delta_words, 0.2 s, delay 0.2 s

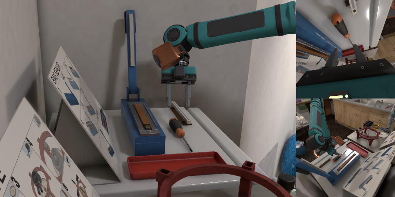R 104 329 970, -1 83 -56, 100 0 -1, 47. Camera 429, 1 31 95, 100 -2 0

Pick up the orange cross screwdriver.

R left 8 down 37 away 38 tipnear 6 ccw 12
